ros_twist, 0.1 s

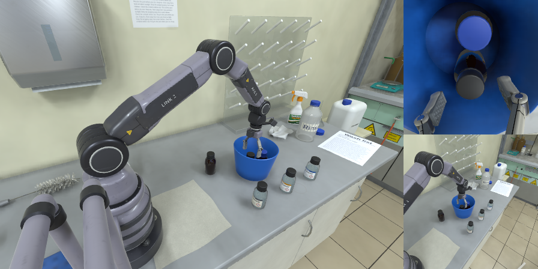R 526 51 126, 0 0 -100, 14 -99 -1, 62. Camera 24 -421 591, 42 75 -51, 87 -49 0

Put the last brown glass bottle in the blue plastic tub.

twist: {linear: {x: -0.080, y: 0.054, z: 0.130}, angular: {x: 0.00, y: 0.00, z: 0.00}}
gripper: {position: 0.062}
